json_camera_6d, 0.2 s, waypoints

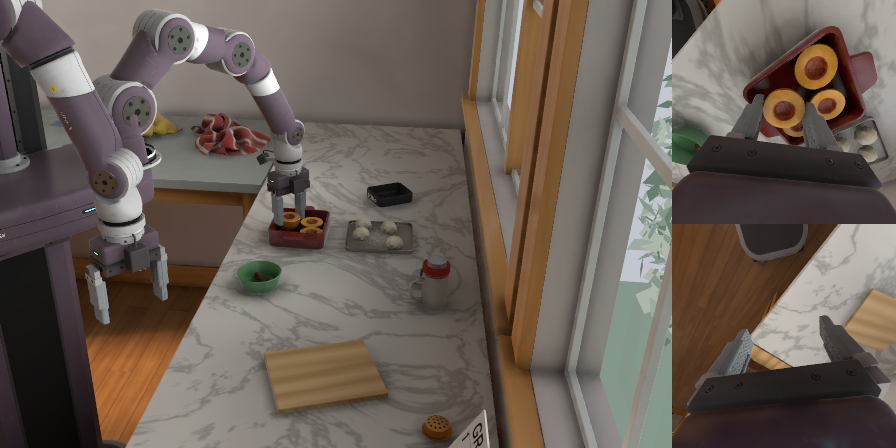R -330 126 1176, -1 90 44, 72 -29 63, 94. L -117 -20 1823, -1 90 44, 79 -27 55, 55. Base. Camera 854, 1 -90 -44
{"right": {"position": [-0.330, 0.126, 1.176], "rotation": [-0.692, -0.326, 0.644, 0.721, -0.294, 0.627], "gripper": 0.094}, "left": {"position": [-0.117, -0.020, 1.823], "rotation": [-0.616, -0.353, 0.704, 0.788, -0.267, 0.555], "gripper": 0.055}, "base": [0.000, 0.000, 0.000]}

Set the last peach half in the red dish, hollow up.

{"right": {"position": [-0.329, 0.126, 1.176], "rotation": [-0.692, -0.326, 0.644, 0.722, -0.295, 0.626], "gripper": 0.094}, "left": {"position": [-0.118, -0.004, 1.829], "rotation": [-0.618, -0.355, 0.701, 0.786, -0.269, 0.557], "gripper": 0.054}, "base": [0.000, 0.000, 0.000]}
